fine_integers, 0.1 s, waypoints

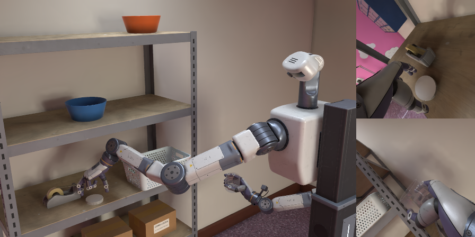R 447 58 755, 62 78 11, 71 -61 34, 42, tips 20 25 120, 22 92 123, 5 73 121, -14 73 120, -29 75 109. L 566 696 849, 0 2 -100, -34 -94 -1, 90, tips 15 6 124, 24 -99 125, 7 -99 125, -10 -41 66, -21 -39 59. Base. Camera -802 1135 1562, 81 -52 -27, -54 -84 -2
44716,5800,75532,-15088,-10935,-19987,4196,1981,2535,12043,2246,9184,12350,455,7278,12125,-1440,7254,11985,-2896,7507,10893,56620,69616,84871,-30801,5347,49,8963,1504,555,12434,2366,-9909,12541,679,-9908,12510,-958,-4063,6550,-2130,-3893,5926,0,0,0

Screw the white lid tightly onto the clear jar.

44717,5842,75559,-15011,-11012,-19904,2723,1909,5440,10908,2195,8467,12474,475,6605,11854,-1392,6442,11762,-2550,7287,10880,57124,69687,84372,-30726,5332,-11,8989,1508,570,12430,2362,-9925,12538,674,-9924,12510,-961,-4073,6485,-2079,-3816,5873,49,-2,0
